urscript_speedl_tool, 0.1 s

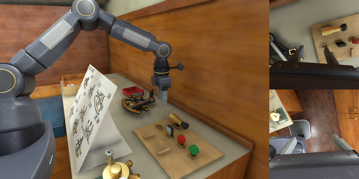R -58 11 -40, 0 100 0, 19 0 -98, 110. L 116 285 629, 4 100 1, 13 0 -99, 62. Base. Camera 406, -1 34 94, 100 3 0

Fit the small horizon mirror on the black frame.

speedl(in_tool([0.000, 0.005, 0.001, 0.00, 0.00, 0.00]), a=5) # right
rq_move(0) # right
speedl(in_tool([-0.020, 0.214, 0.063, 0.01, -0.08, -0.58]), a=5) # left
rq_move(111) # left
set_base([0.000, 0.000, 0.00])
